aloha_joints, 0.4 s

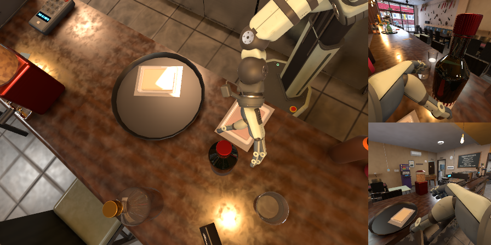R joints 149 45 89 139 65 16 46, 416 -37 313, 41 74 -53, 91 -30 29, 81, tips 13 -10 103, 18 89 104, 3 90 105, -11 90 102. L joints 152 12 -15 103 49 0 99, 496 555 168, 67 42 -62, 53 -85 1, 81, tips 13 21 97, 18 -100 98, 3 -100 99, -11 -101 96. Torso joints 845. Camera 563 659 767, 9 -32 -94, -98 16 -14
[2.647, 0.217, -0.256, 1.796, 0.860, -0.001, 1.721, 1.00, 0.013, 0.021, 0.097, 0.018, -0.100, 0.098, 0.003, -0.100, 0.099, -0.011, -0.101, 0.096, 2.602, 0.781, 1.558, 2.419, 1.136, 0.281, 0.802, 1.00, 0.013, -0.010, 0.103, 0.018, 0.089, 0.104, 0.003, 0.090, 0.105, -0.011, 0.090, 0.102, 0.845]

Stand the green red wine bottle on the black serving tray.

[2.549, 0.245, -0.260, 1.649, 0.834, -0.025, 1.684, 1.00, 0.013, 0.012, 0.101, 0.018, -0.094, 0.100, 0.003, -0.097, 0.100, -0.011, -0.097, 0.098, 2.604, 0.781, 1.559, 2.420, 1.137, 0.280, 0.804, 1.00, 0.013, -0.010, 0.103, 0.018, 0.089, 0.104, 0.003, 0.090, 0.105, -0.011, 0.090, 0.102, 0.845]
